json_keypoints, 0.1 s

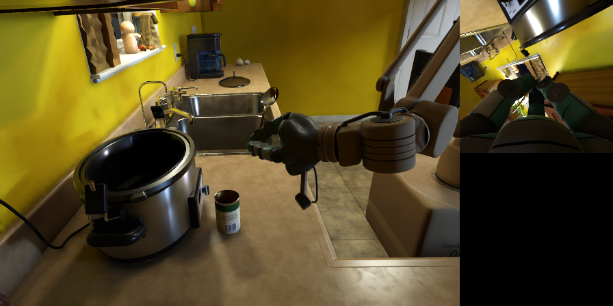R 281 -616 216, -51 -84 -21, 38 -43 82, 1, tips 0 -13 120, 8 5 119, -9 5 119. Camera 794 -643 446, -90 -5 -43, -3 100 -5
{"arm": {"points": [342.1, -515.5, 241.1, 277.0, -611.2, 207.7, 284.9, -620.3, 224.8], "thumb": [0.0, -13.0, 119.7], "index": [8.3, 4.8, 119.1], "middle": [-8.7, 5.0, 119.3]}}

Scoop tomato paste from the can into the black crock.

{"arm": {"points": [345.3, -527.8, 250.3, 285.2, -627.0, 217.8, 288.7, -633.2, 236.5], "thumb": [0.0, 0.8, 109.9], "index": [-3.6, -2.6, 108.8], "middle": [3.6, -2.0, 109.1]}}
